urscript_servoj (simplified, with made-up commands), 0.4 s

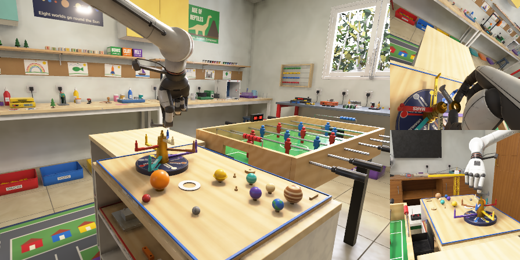R joints 8 28 88 22 70 -114, 676 42 935, 2 -1 -100, 40 92 0, 8, tips 25 46 154, 25 87 156, 9 64 89, -15 61 80, -31 59 73. Torso joints 452. Base. Camera 292 -677 1101, 56 80 -21, 82 -57 2
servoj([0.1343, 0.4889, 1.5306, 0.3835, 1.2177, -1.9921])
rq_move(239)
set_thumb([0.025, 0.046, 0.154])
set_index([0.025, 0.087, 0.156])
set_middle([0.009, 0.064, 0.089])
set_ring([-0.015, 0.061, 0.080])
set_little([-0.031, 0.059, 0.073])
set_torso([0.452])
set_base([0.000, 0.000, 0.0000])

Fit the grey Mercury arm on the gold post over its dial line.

servoj([0.1269, 0.5149, 1.5010, 0.3377, 1.3172, -2.0778])
rq_move(255)
set_thumb([0.028, 0.066, 0.145])
set_index([0.029, 0.068, 0.145])
set_ring([-0.015, 0.061, 0.079])
set_little([-0.030, 0.059, 0.073])
set_base([0.000, 0.000, -0.0001])
